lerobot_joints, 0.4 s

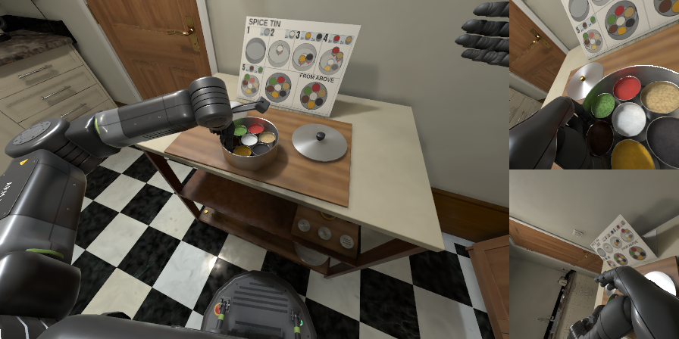R joints 54 59 6 103 -61 71 -97, 443 -278 380, -8 99 11, 96 10 -27, 96, tips 15 -12 123, 21 106 124, 4 106 125, -13 107 122, -28 104 102. L joints 91 38 -77 113 51 -99 84, 521 144 59, 0 0 -100, -96 -28 0, 34, tips 14 -12 124, 15 -77 125, 6 -45 63, -10 -42 56, -22 -42 51. Torso joints 203. Camera 140 9 429, 60 9 -79, 12 -99 -2
{"right_j1.pos": 53.7, "right_j2.pos": 59.1, "right_j3.pos": 5.8, "right_j4.pos": 103.1, "right_j5.pos": -61.3, "right_j6.pos": 70.5, "right_j7.pos": -97.0, "right_grip.pos": 100, "right_thumb_x.pos": 14.9, "right_thumb_y.pos": -12.0, "right_thumb_z.pos": 123.1, "right_index_x.pos": 21.1, "right_index_y.pos": 105.6, "right_index_z.pos": 124.2, "right_middle_x.pos": 3.9, "right_middle_y.pos": 106.3, "right_middle_z.pos": 125.3, "right_ring_x.pos": -12.5, "right_ring_y.pos": 106.7, "right_ring_z.pos": 121.6, "right_little_x.pos": -28.1, "right_little_y.pos": 104.4, "right_little_z.pos": 102.2, "left_j1.pos": 91.1, "left_j2.pos": 38.2, "left_j3.pos": -76.7, "left_j4.pos": 113.5, "left_j5.pos": 51.2, "left_j6.pos": -99.0, "left_j7.pos": 84.5, "left_grip.pos": 35, "left_thumb_x.pos": 14.4, "left_thumb_y.pos": -11.8, "left_thumb_z.pos": 124.2, "left_index_x.pos": 14.9, "left_index_y.pos": -77.1, "left_index_z.pos": 125.4, "left_middle_x.pos": 6.3, "left_middle_y.pos": -44.7, "left_middle_z.pos": 62.6, "left_ring_x.pos": -10.3, "left_ring_y.pos": -42.2, "left_ring_z.pos": 56.1, "left_little_x.pos": -21.8, "left_little_y.pos": -41.6, "left_little_z.pos": 50.6, "t1.pos": 202.5}

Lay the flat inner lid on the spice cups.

{"right_j1.pos": 53.4, "right_j2.pos": 59.1, "right_j3.pos": 6.0, "right_j4.pos": 103.1, "right_j5.pos": -61.3, "right_j6.pos": 70.5, "right_j7.pos": -97.2, "right_grip.pos": 100, "right_thumb_x.pos": 14.9, "right_thumb_y.pos": -12.0, "right_thumb_z.pos": 123.1, "right_index_x.pos": 21.1, "right_index_y.pos": 105.6, "right_index_z.pos": 124.2, "right_middle_x.pos": 3.9, "right_middle_y.pos": 106.3, "right_middle_z.pos": 125.3, "right_ring_x.pos": -12.6, "right_ring_y.pos": 106.7, "right_ring_z.pos": 121.6, "right_little_x.pos": -28.2, "right_little_y.pos": 104.3, "right_little_z.pos": 102.2, "left_j1.pos": 94.2, "left_j2.pos": 37.9, "left_j3.pos": -76.1, "left_j4.pos": 112.9, "left_j5.pos": 54.2, "left_j6.pos": -100.3, "left_j7.pos": 83.8, "left_grip.pos": 38, "left_thumb_x.pos": 14.8, "left_thumb_y.pos": -10.5, "left_thumb_z.pos": 124.2, "left_index_x.pos": 14.9, "left_index_y.pos": -81.1, "left_index_z.pos": 125.4, "left_middle_x.pos": 6.3, "left_middle_y.pos": -43.1, "left_middle_z.pos": 70.9, "left_ring_x.pos": -10.3, "left_ring_y.pos": -40.2, "left_ring_z.pos": 62.1, "left_little_x.pos": -21.4, "left_little_y.pos": -40.0, "left_little_z.pos": 55.2, "t1.pos": 203.6}
